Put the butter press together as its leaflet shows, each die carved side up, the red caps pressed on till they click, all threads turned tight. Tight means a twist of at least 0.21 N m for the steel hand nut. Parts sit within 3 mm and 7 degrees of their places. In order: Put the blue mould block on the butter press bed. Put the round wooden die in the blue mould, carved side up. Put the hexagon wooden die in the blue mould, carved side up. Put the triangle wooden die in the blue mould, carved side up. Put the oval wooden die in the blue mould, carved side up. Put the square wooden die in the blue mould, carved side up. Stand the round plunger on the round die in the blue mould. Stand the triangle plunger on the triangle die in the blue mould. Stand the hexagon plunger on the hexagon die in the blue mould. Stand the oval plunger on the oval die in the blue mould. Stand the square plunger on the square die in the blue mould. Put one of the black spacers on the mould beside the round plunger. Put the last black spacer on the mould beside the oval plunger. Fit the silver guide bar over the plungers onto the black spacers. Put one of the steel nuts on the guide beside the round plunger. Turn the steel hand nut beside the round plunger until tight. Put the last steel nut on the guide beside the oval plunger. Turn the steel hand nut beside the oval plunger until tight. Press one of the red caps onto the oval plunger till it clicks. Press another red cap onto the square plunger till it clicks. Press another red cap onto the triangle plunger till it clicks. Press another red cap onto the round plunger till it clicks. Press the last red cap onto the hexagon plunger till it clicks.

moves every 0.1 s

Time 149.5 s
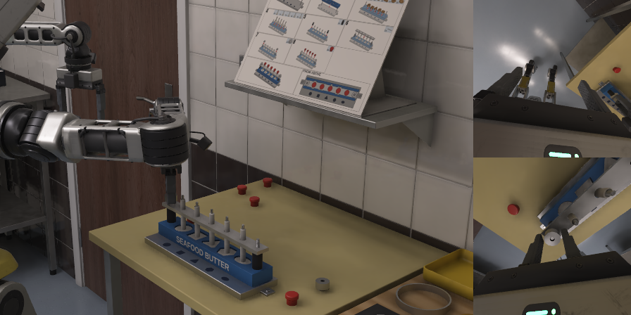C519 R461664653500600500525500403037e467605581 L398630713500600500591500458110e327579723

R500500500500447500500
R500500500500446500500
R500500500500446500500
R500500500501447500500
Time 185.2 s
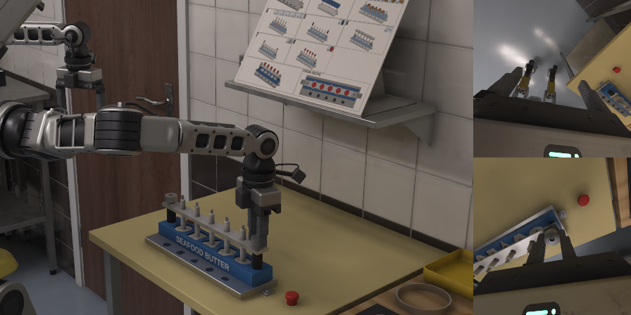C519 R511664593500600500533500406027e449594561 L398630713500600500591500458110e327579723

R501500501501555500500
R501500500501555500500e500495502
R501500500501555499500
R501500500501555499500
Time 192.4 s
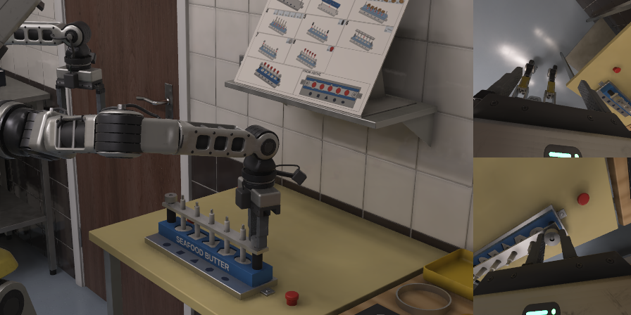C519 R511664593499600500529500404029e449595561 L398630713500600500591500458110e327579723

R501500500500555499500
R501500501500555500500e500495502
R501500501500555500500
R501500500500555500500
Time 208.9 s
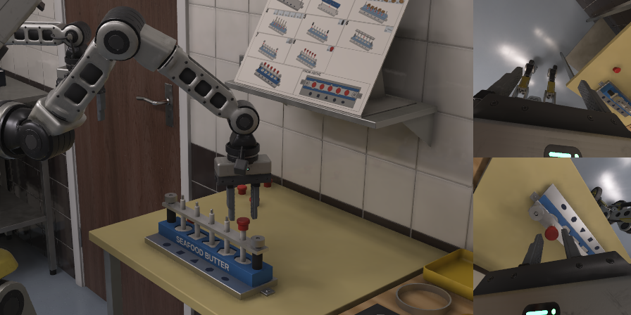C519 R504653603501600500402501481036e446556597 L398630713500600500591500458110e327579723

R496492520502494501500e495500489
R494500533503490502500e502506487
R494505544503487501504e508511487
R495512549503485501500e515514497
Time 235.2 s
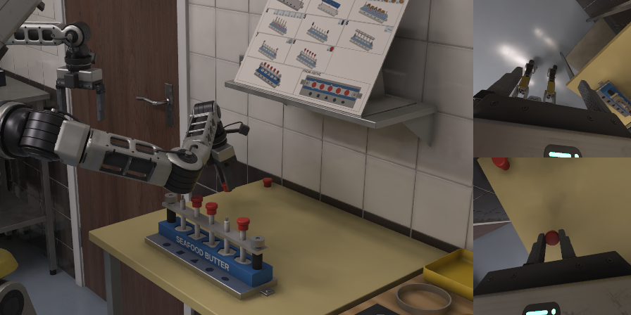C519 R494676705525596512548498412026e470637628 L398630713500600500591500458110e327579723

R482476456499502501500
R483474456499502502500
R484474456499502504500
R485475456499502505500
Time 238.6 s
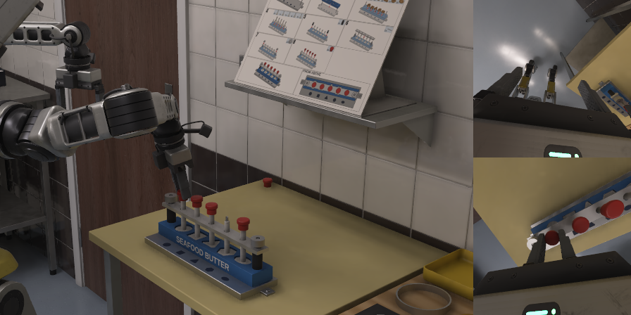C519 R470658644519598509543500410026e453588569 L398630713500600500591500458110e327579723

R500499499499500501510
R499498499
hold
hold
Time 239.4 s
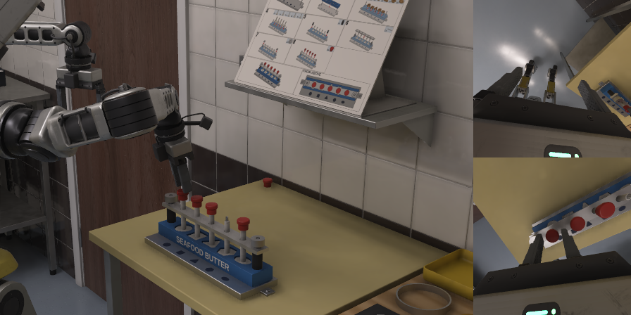C519 R470653644519598509544500410036e453588568 L398630713500600500591500458110e327579723

R515491510505493492500
R526499518508492489500
R534505526509492487504
R536512533509493487500
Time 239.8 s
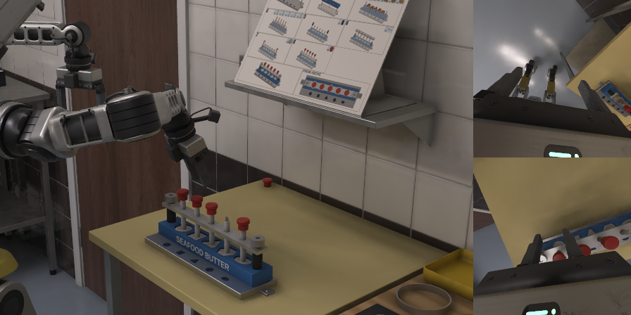C519 R482653653533591523554501416040e454589569 L398630713500600500591500458110e327579723

R535516539509493488500
R531519542508494490500
R527520544506495492500
R523520546505495493500
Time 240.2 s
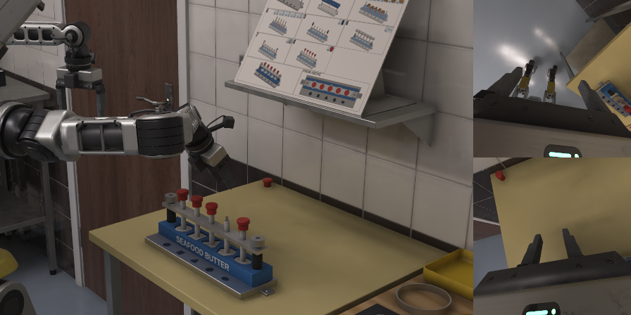C519 R494660669542584534561502421040e465601579 L398630713500600500591500458110e327579723

R519520548504496495500
R516518549503497496500
R514516550502497497500
R513512551501497498500e507541547
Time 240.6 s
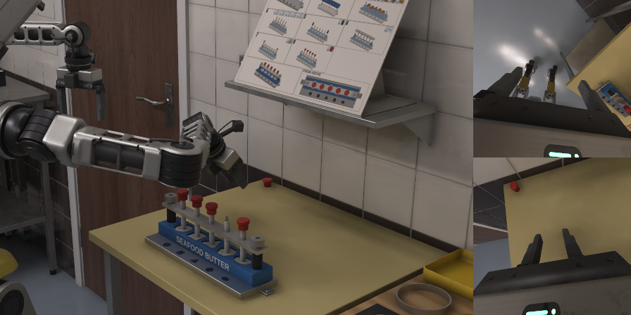C519 R502669693544580541566502425040e472622596 L398630713500600500591500458110e327579723

R512510552500497499500
R511507553
R511506553500498499500
R514504552500497499500
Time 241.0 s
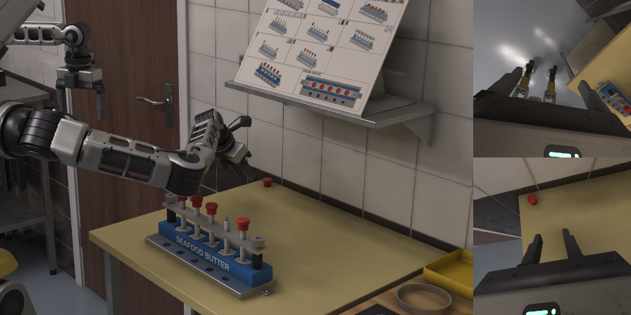C519 R507671713544580542568501427040e472635619 L398630713500600500591500458110e327578723

R517504551500498499500
R519506549501499498500
R520510544502499498500
R519514532502499497500
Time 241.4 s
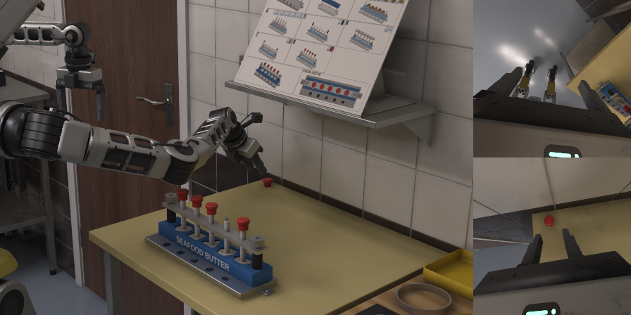C519 R516675735544578544570500429040e466637642 L398630713500600500591500458110e327578723

R515514521502499497500
R508509510
hold
hold
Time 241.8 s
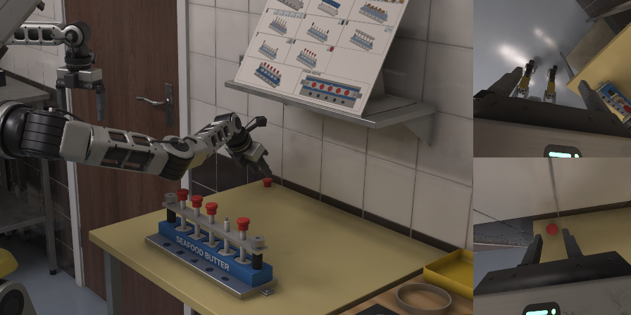C519 R519678739545577545571499430040e463636649 L398630713500600500591500458110e327578723

R500501500501500500500
hold
hold
R503505504
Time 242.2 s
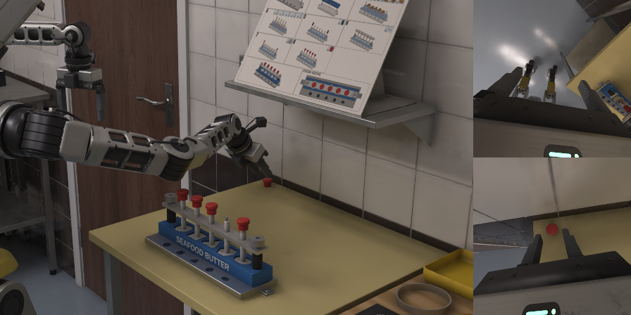C519 R519679739545577546571500430040e463637648 L398630713500600500591500458110e327579723

R507512507
R508514508
R507512507
R506510507
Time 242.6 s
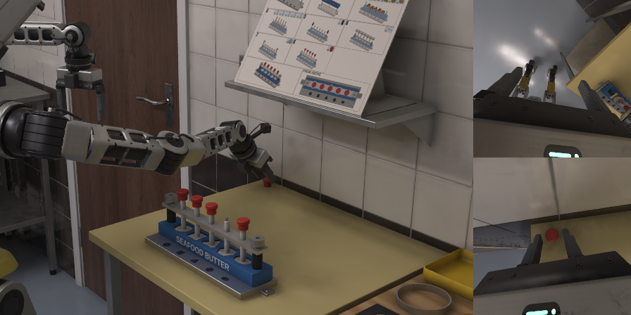C519 R522684742545577546571500430040e459636656 L398630713500600500591500458110e327579723

R505510506
R503506504
hold
hold
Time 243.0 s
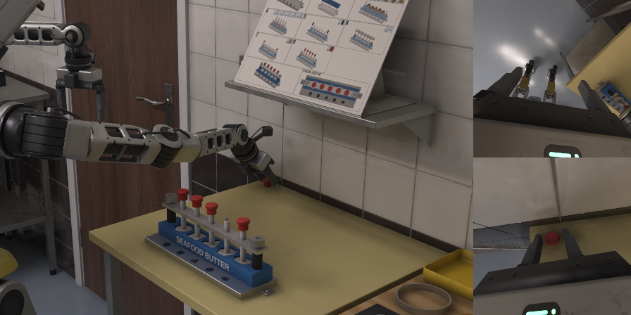C519 R523686744545577546571500430040e455634662 L398630713500600500591500458110e327579723

R500500500500501500460
hold
R500500500500500500500
hold
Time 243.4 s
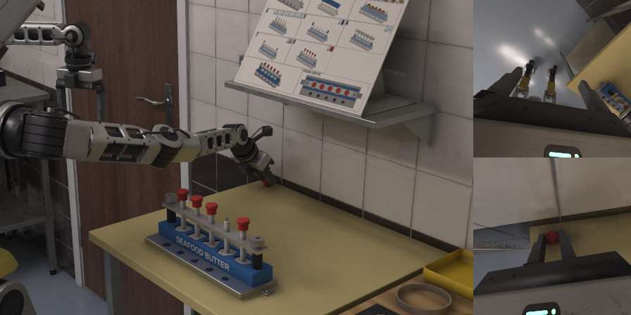C519 R523686744545577545571500429026e455633662 L398630713500600500591500458110e327579723

R500499499
R500495499500498500500
R500491495499497501500
R499489482498494502500
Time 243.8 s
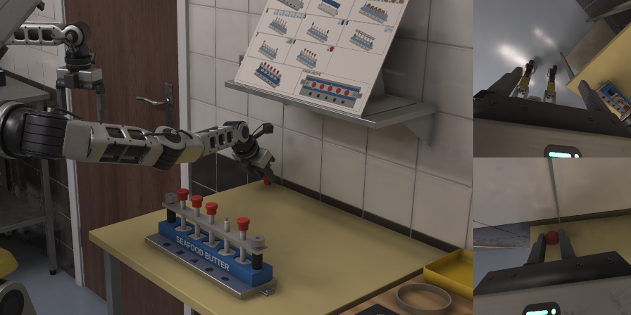C519 R523683742543577546573500432025e457634659 L398630713500600500591500458110e327579723

R498489467497492503500
R497488455497491504500
R496486450496490504500
R495484447496490503500
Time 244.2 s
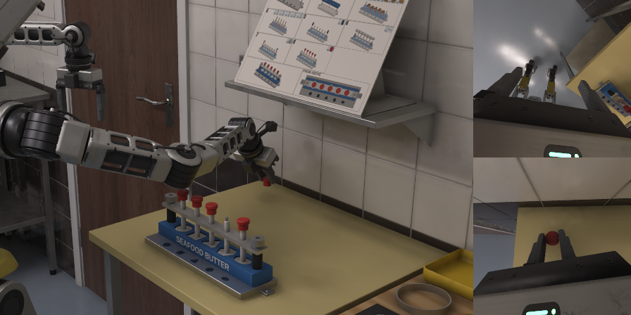C519 R522678722534581547582500442025e468637636 L398630713500600500591500458110e327579723

R495484447497491503500
R494484448498492502500
R494483448499492502500
R493482448500492501500
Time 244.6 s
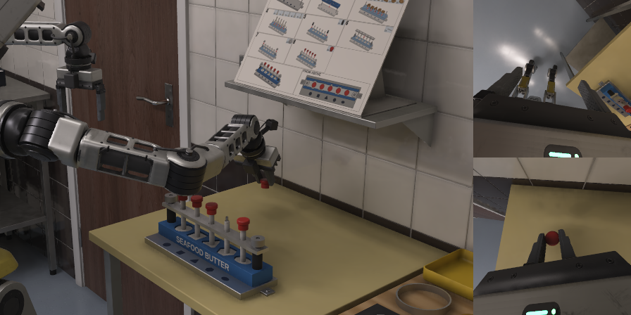C519 R520672703527583548587500451025e473631611 L398630713500600500591500458110e327579723

R492482448501492501500
R490483449501492500500
R489483450501492500500
R489483450501492500500
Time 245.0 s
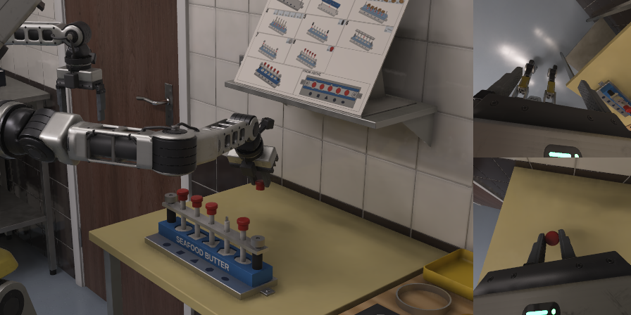C519 R515663678521582553593501463025e470613588 L398630713500600500591500458110e327579723

R488483449502492500500e476444463
R487484448503493500500e471456464
R487485448503493499500e469470466
R487486448503493499500e467481466
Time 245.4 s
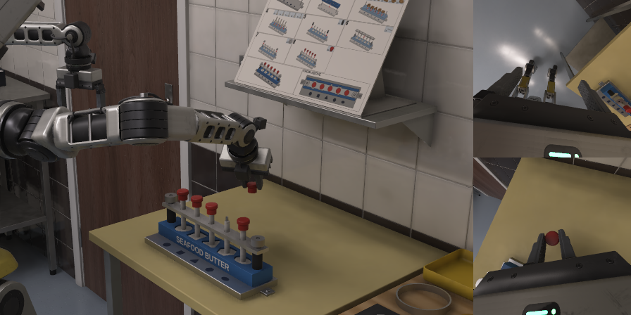C519 R509657655516580558596500473025e458593572 L398631713500600500591500458110e327579723

R485488448502493500500e466491466
R484489448502493500500
R483490449502493499500
R483492449502493499500
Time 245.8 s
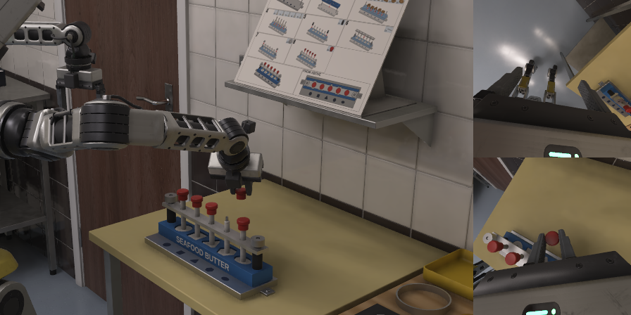C519 R502652633511578562599500483025e443590558 L398630713500600500591500458110e327579723

R482494449502493500500
R485496455502494500500
R488499463501495500500
R492504477
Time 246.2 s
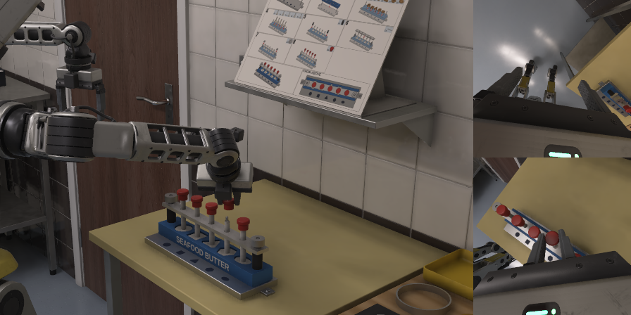C519 R496651616506577564600500491025e430593550 L398630713500600500591500458110e327579723

R496508489500499500500
R499507497
hold
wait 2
R500501500
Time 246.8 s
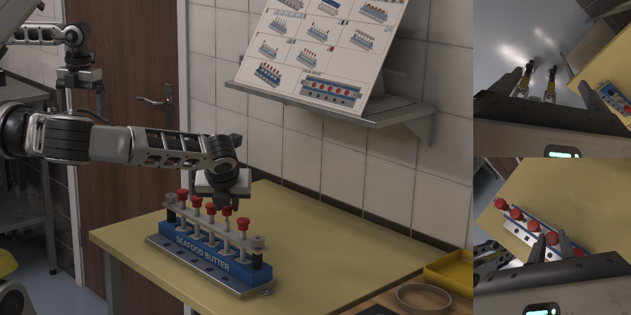C519 R495653614505577564600500492025e429594549 L398630713500600500591500458110e327579723

R500503500
R500506500
R500507500
R500505500
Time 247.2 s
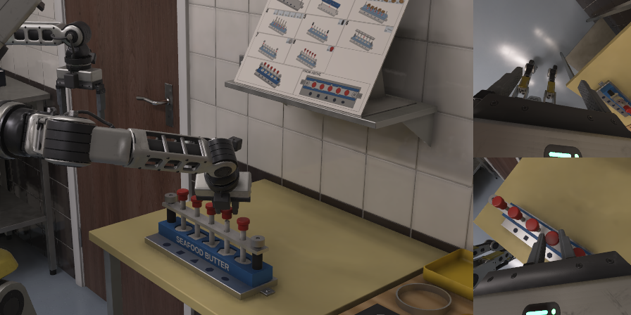C519 R495655614505577564600500492025e429595549 L398630713500600500591500458110e327579723

hold
hold
hold
R500503500
R500507501
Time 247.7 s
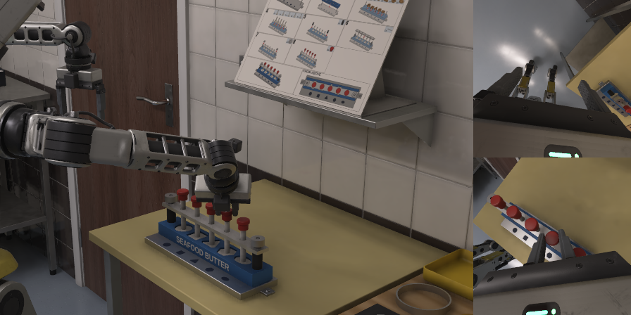C519 R495656614505577564600500492025e429595549 L398630713500600500591500458110e327579723

R501508502
R500509502
R500510501
hold
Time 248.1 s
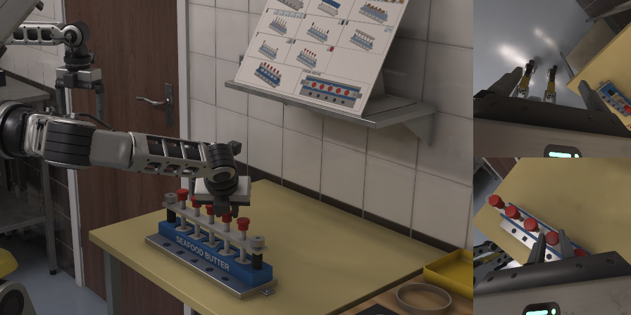C519 R495657615506576565600499491025e430596549 L398630713500600500591500458110e327579723

hold
R500503499
R500499498498499501511
R500499499
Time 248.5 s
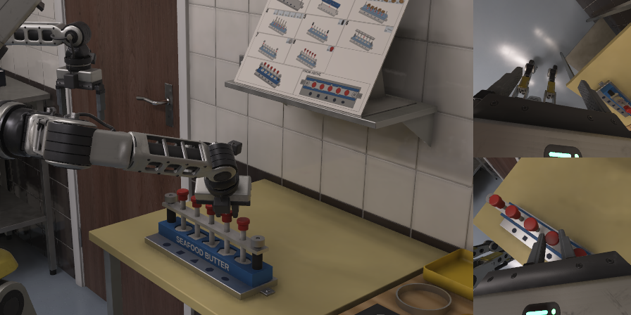C519 R495657614505576564600500492030e430596549 L398631713500600500591500458110e327579723

R500499499
hold
R500497500
R500488500
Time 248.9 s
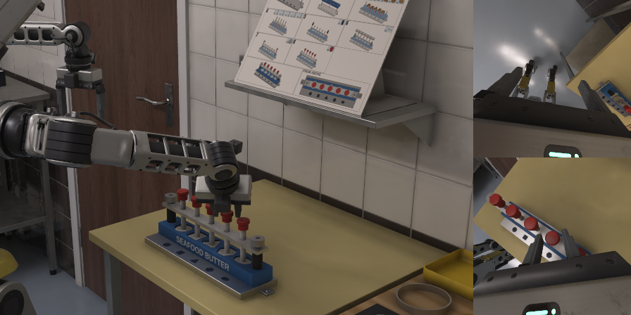C519 R495656614505577564600500492036e430595549 L398630713500600500591500458110e327579723

R500477500500500500540
R500468500500500500540
R500463500500500500532
R500467500
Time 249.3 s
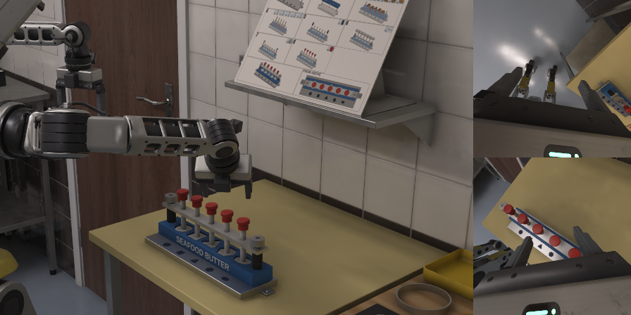C519 R495643614505577564600500492080e428591549 L398630713500600500591500458110e327579723

R500476500
R500487500
hold
hold
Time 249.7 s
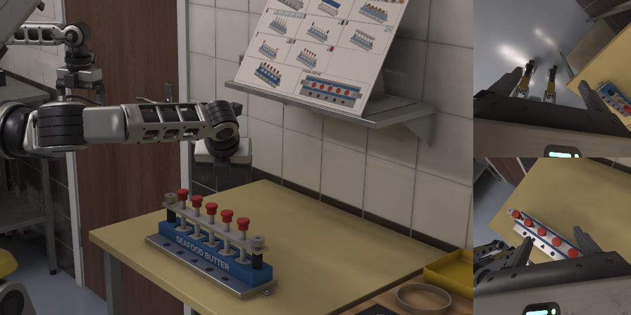C519 R495636614505577564600500492080e427589550 L398630713500600500591500458110e327579723

hold
hold
hold
hold
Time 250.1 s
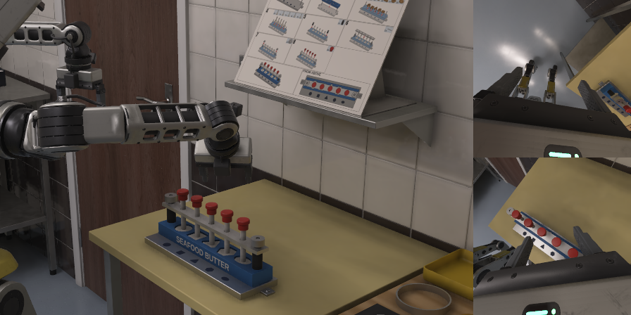C519 R495636614505577564600500492080e427589550 L398630713500600500591500458110e327579723

hold
hold
hold
hold
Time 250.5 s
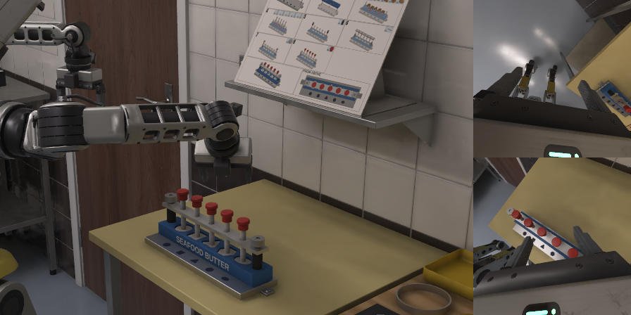C519 R495637614505577564600500492080e427589550 L398630713500600500591500458110e327579723

done
